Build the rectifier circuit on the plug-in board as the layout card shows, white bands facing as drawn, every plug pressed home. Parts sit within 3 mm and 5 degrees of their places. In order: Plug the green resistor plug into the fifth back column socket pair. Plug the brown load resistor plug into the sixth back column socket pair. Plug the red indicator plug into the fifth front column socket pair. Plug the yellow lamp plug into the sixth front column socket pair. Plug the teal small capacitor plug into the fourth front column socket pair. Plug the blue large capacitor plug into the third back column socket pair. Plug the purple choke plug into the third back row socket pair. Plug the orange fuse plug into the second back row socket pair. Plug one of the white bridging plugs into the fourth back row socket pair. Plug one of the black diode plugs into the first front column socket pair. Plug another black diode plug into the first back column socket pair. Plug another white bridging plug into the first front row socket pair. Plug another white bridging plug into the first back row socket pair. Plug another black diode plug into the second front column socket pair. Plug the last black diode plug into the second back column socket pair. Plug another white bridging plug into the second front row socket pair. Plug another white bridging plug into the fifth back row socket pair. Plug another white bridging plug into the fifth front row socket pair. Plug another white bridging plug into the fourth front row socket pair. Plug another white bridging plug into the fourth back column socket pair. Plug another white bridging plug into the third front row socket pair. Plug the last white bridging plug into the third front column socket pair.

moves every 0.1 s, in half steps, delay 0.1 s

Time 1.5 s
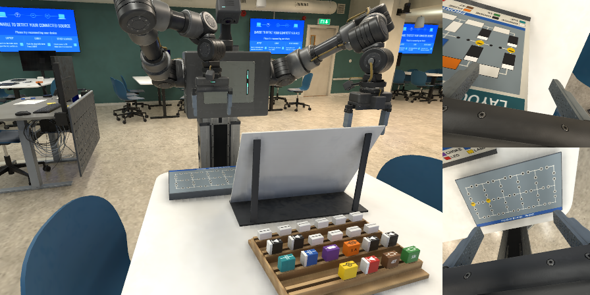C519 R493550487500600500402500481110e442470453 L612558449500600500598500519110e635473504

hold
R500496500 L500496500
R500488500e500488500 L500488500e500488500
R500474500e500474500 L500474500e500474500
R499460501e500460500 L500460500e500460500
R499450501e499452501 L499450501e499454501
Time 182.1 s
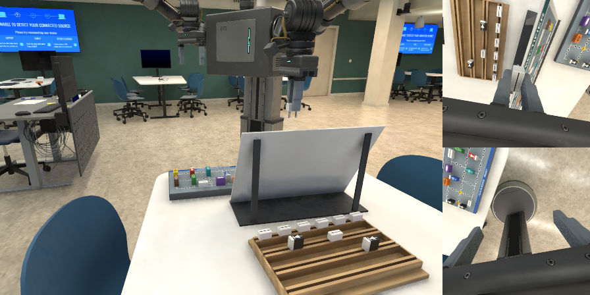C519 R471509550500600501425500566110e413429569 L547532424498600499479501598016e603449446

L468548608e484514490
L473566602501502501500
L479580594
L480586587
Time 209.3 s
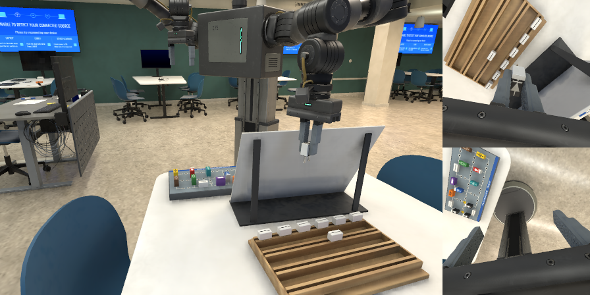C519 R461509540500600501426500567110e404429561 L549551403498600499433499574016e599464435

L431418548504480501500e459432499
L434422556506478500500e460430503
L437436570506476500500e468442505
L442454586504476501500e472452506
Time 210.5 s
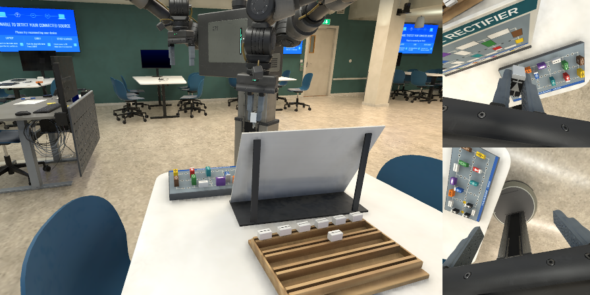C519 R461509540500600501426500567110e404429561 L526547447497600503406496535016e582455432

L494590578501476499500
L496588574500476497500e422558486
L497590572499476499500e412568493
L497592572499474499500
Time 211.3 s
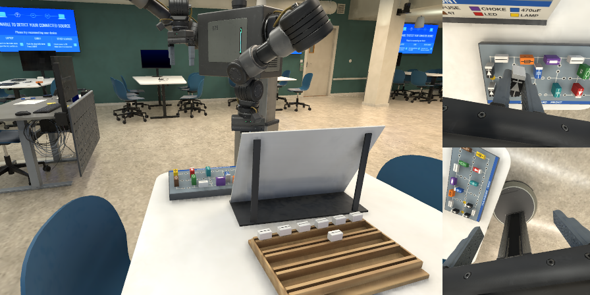C519 R461509541500600501426500567110e404429561 L524586478499600501400499498016e549490431

L498560540499476499500
L496542527500480500500
L499522513500488500500
hold
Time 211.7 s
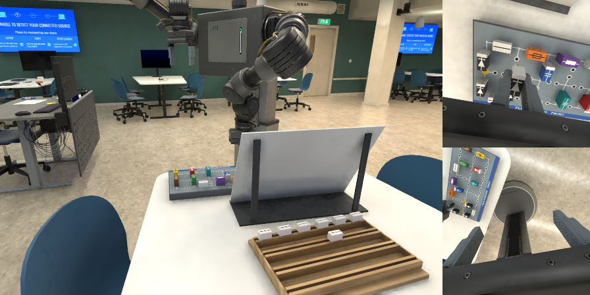C519 R461509541500600501426500567110e404429561 L523597485500600500401500483016e544499434

hold
hold
hold
L499516501
L499536501
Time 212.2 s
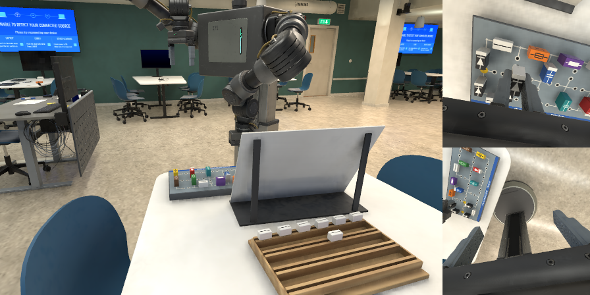C519 R461509541500600501426500567110e404429561 L523598486500600500402500481016e543500434

L500552500
L501554499
L500546500
L500536500
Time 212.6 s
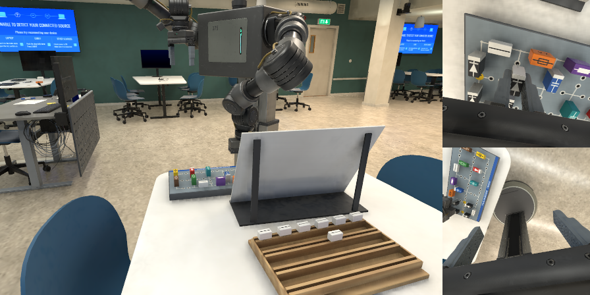C519 R461509541500600501426500567110e404429561 L523607486501600500402500481016e546507436

L500528500
L500520500
L500516500e500506503
L500520500
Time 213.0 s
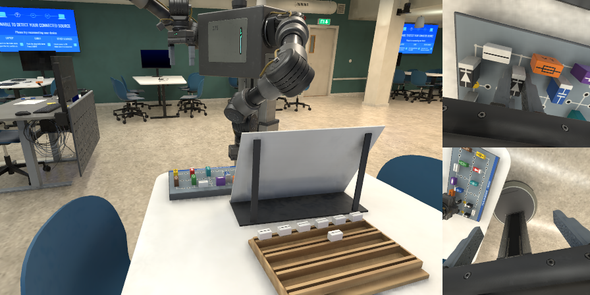C519 R461509541500600500426500567110e404429561 L523612486500600500402500481016e548511437

hold
L500518500
L500508500
L500498500
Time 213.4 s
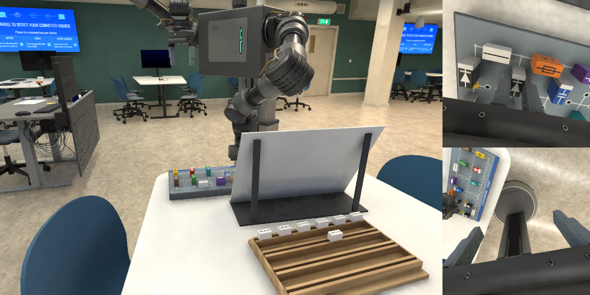C519 R461509541500600500426500567110e404429561 L523612486500600500402500482016e547511437

L500496500
hold
hold
hold
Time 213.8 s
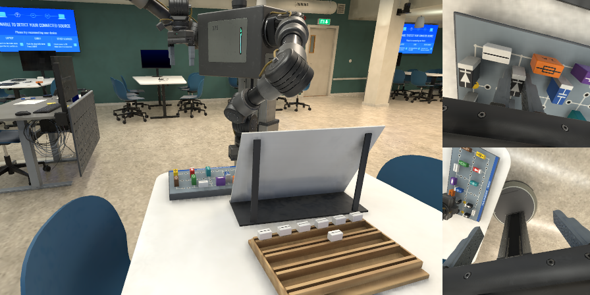C519 R461509540500600501426500567110e404429561 L523612486500600500402500482016e547511437

hold
L500494500
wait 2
L499494501500500500520
hold
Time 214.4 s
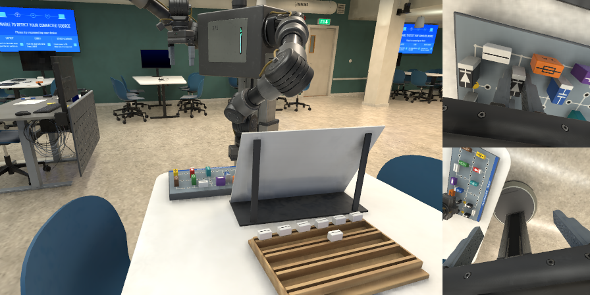C519 R461509540500600501426500567110e404429561 L523612486500600500402500482016e547511437

hold
hold
L501486499501502499500
L503460494501504499500
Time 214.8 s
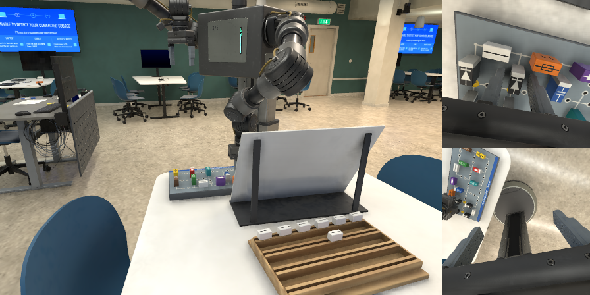C519 R461509541500600501426500567110e404429561 L523611486500600500402500482036e547510437

L501430482501508501500
L501406467501514501500
L502396455503518500500e531400468
L505394449503518500500e539394474
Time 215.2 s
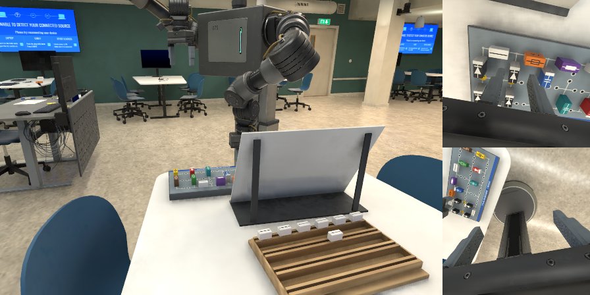C519 R461509541500600501426500567110e404429561 L523596481499600501401500489036e549500433

L506396442503516500500e556392476
L508398440503516500500
L509398436503516500500
L510400435501516499500
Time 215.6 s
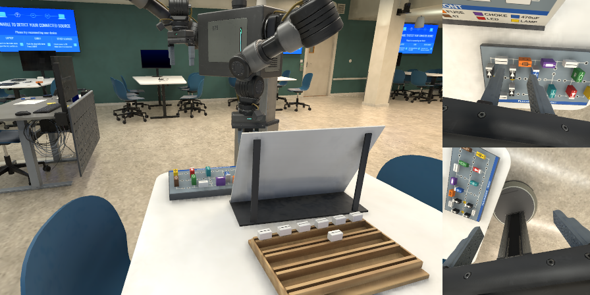C519 R461509540500600501426500567110e404429561 L524576470499600503400499500036e559480429

L512402431501518499500
L513408426501518499500
L517410422501518499500
L520414419501518499500e565446519
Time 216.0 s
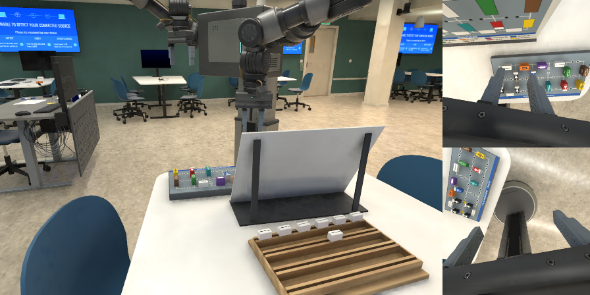C519 R461509541500600501426500567110e404429561 L527556456500600504401499512036e575464429

L523422413500520500500e558454520
L525428408500520500500e548452522
L532442403499522499500e540460519
L537454396499524499500e533474515
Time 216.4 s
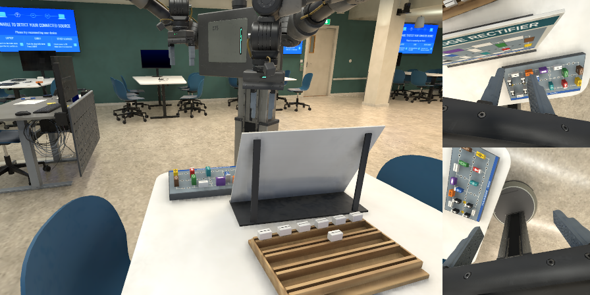C519 R461509541500600501426500567110e404429561 L531541438500600505403499525036e588455433

L542474393496526499500e527492509
L549498395496528499500e520504505
L553522396496532499500
L555546406494532500500
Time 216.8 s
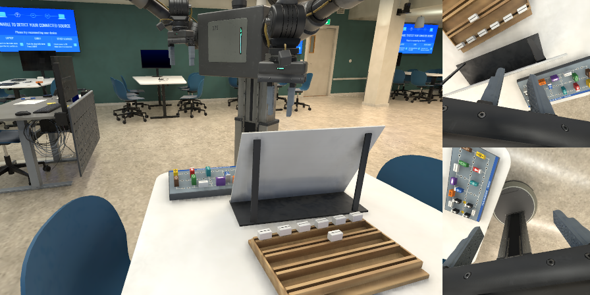C519 R461509541500600501426500567110e404429561 L541538415501600503411500546036e594452436

L555566417494534500500
L554582430494534500500
L553594443496534501500
L550602451496536501500e510566493
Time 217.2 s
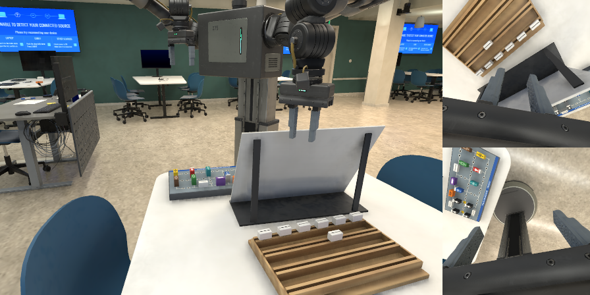C519 R461509541500600500426500567110e404429561 L551550402501600501422500563036e596458435

L546604461496536501500e511578494
L545610468497538500500e508576494
L542612477499538501500e501568496
L539618482500540500500e489568495
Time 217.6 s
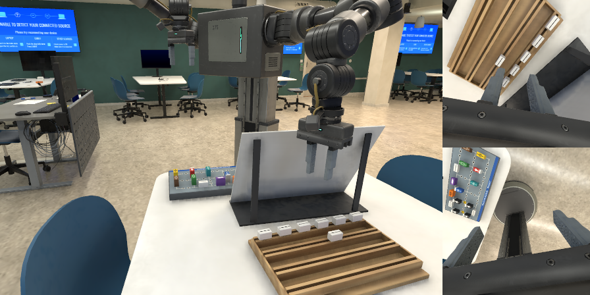C519 R461509540500600500426500567110e404429561 L560570394500600500440500580036e598471434

L531616488500540500500
L524610493500538500500
L518596498499534499500
L510580501499526499500
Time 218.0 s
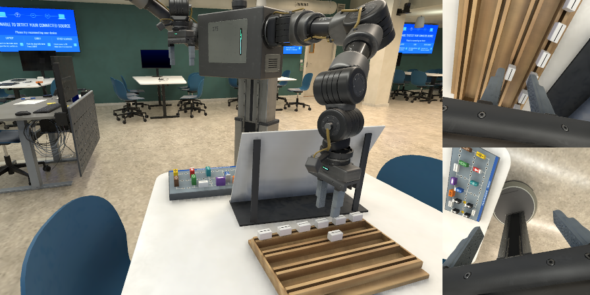C519 R461509540500600501426500567110e404429562 L566592391500600501463499593036e594483432

L503552503499516501500
L501524501
hold
L499500501
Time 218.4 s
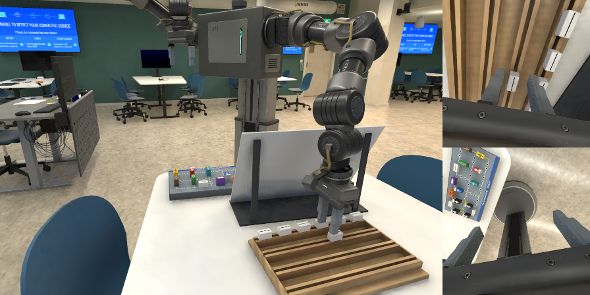C519 R461509540500600501426500567110e404429561 L567601391500600501472499596036e590490432

hold
hold
hold
L500520500
L500538500499502499500
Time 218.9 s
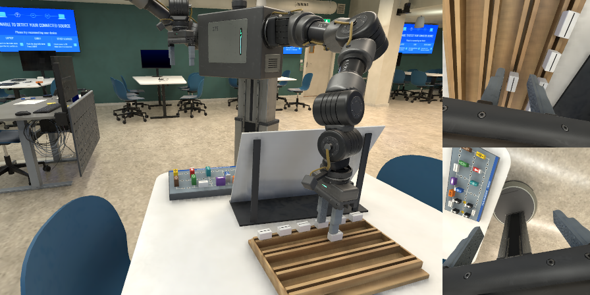C519 R461509540500600501426500567110e404429561 L567601392500600500472500596036e590490432

L501552501
L501552499
L500548500
L500538500
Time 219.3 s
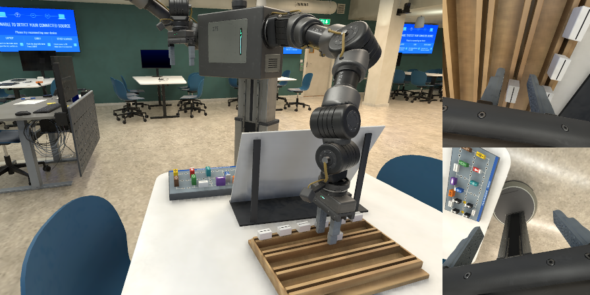C519 R461509540500600501426500567110e404429561 L567612391500600500473500596036e585498432

hold
L501508501
hold
L500500500500500500464
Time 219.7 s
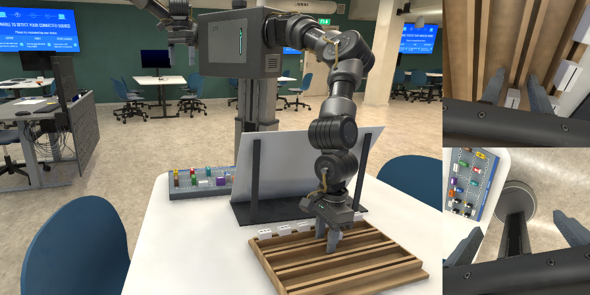C519 R461509541500600501426500567110e404429561 L567615392500600500473500596036e584501433

hold
hold
hold
hold
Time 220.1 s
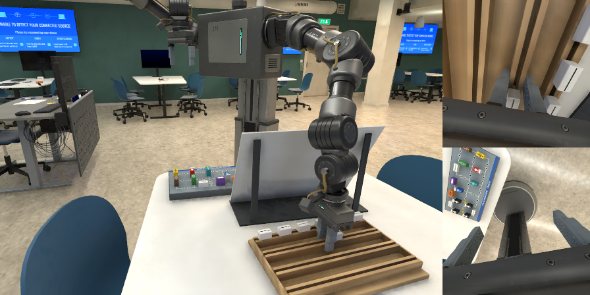C519 R461509540500600501426500567110e404429561 L567615391500600500473500596022e583501433

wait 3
L503500483500504500500
L507500465500510500500
L508500455500514500500
L506500462499512499500e463530506
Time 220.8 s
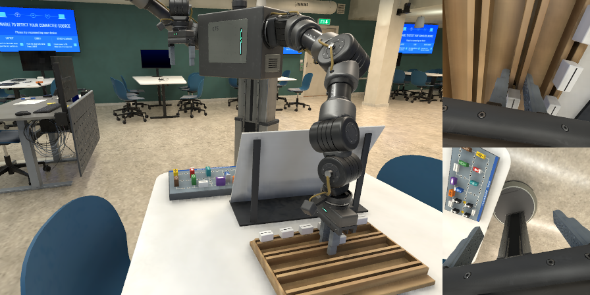C519 R461509541500600500426500567110e404429561 L568615387500600500477500597022e581502433

L504500476
hold
L501500499
L501500499500500500500
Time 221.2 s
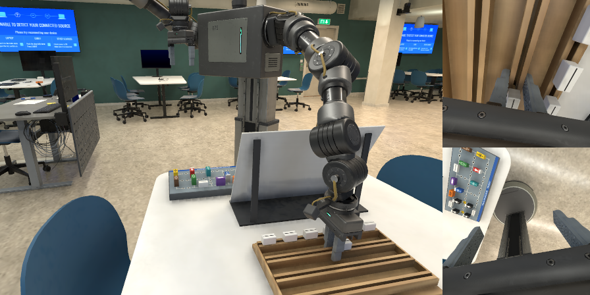C519 R461509540500600501426500567110e404429561 L568615383500600500481500598022e575507434

hold
hold
hold
L500500500500500500514
hold
